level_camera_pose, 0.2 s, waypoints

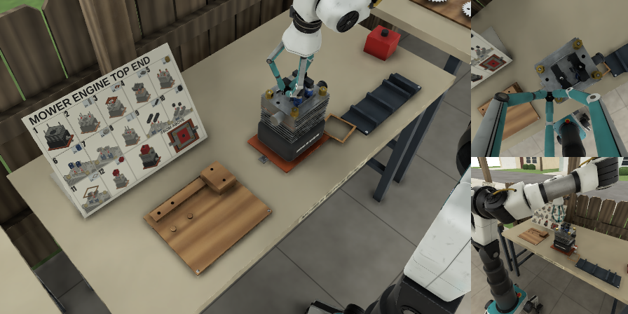R 128 764 819, -10 99 10, 93 13 -33, 11, tips 0 -12 198, 11 6 199, -10 6 199. Base. Camera 1024, 0 79 62, 100 0 0
R532691455490599510593513467011t500500500i500500500m500500500 B500500500

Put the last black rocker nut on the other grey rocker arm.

R536689465493600504600507506000t500508497i488493495m512493495 B500499500
